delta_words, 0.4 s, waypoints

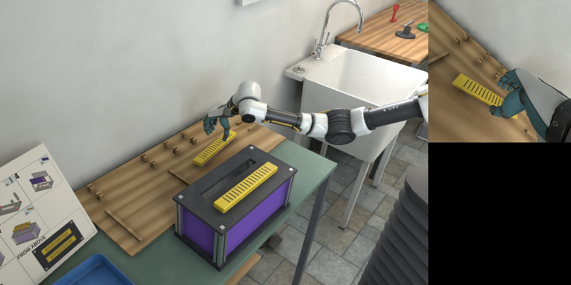R 40 787 1107, 0 100 0, -83 0 56, 52, tips 15 13 125, 21 80 125, 4 80 125, -13 81 122, -27 83 109. Base. Camera 1742, 2 60 80, 100 -4 0

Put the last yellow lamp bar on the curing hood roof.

R left 1 down 58 away 9 tipaway 0 open 1t500500500i500500500m500500500r500500500l500500500 B500500500
